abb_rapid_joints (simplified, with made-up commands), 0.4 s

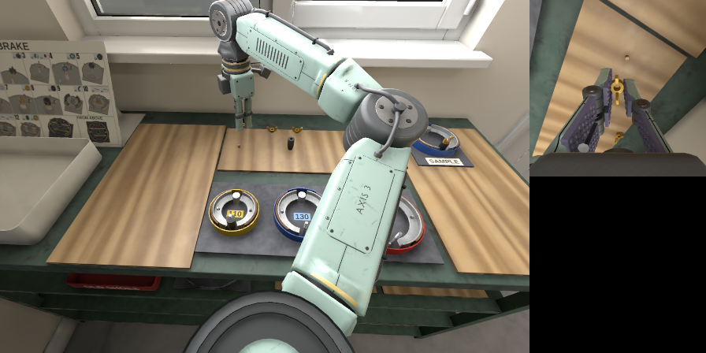R joints 34 104 -78 84 102 -102 -66, 779 89 115, 2 -1 -100, 88 48 1, 13. Torso joints 565. Base. Camera 235 3 492, 67 3 -74, 4 -100 0
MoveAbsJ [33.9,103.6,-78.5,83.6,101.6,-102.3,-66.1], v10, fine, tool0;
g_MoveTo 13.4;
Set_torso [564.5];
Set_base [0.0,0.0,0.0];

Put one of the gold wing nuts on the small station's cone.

MoveAbsJ [45.2,103.7,-72.9,108.7,108.8,-101.2,-84.6], v300, fine, tool0;
g_MoveTo 0.2;
Set_base [-0.1,-0.1,0.0];
